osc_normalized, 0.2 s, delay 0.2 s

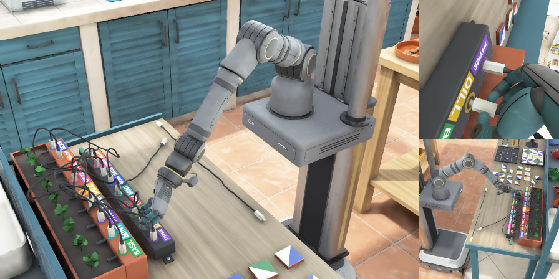R 655 168 53, 65 -33 -68, 45 89 0, 7, tips 14 25 91, 15 53 92, 6 37 59. Base. Camera 954 983 841, -44 -72 -54, -85 52 0

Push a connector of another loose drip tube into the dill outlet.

[0.003, 0.002, 0.016, 0.000, 0.000, 0.000, 0.73, 0.000, 0.000, 0.000, 0.001, 0.008, -0.001, -0.001, -0.001, 0.006, 0.000, 0.000, 0.000]
